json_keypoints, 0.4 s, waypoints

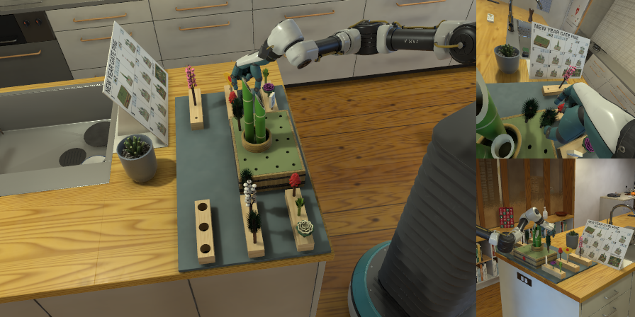R 468 -582 217, 23 10 -97, 47 -88 2, 33, tips 15 14 124, 15 80 125, 7 44 74, -10 41 65, -22 39 59. Base. Camera 994 332 1054, -31 -60 -74, -85 52 -6
{"arm": {"points": [440.5, -594.6, 333.2, 456.0, -558.5, 216.7, 480.9, -605.7, 217.6], "thumb": [15.0, 13.6, 124.1], "index": [15.5, 80.1, 125.3], "middle": [6.6, 43.9, 73.9], "ring": [-9.8, 40.9, 65.4], "little": [-21.7, 39.5, 59.2]}, "base": [0.0, 0.0, 0.000]}

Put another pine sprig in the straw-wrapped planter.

{"arm": {"points": [445.4, -567.9, 426.3, 474.0, -526.0, 314.1, 497.6, -575.7, 315.1], "thumb": [15.1, 12.4, 124.1], "index": [15.5, 81.0, 125.3], "middle": [6.6, 43.9, 74.0], "ring": [-9.8, 40.0, 65.6], "little": [-21.5, 39.5, 59.4]}, "base": [0.0, 0.1, 0.000]}
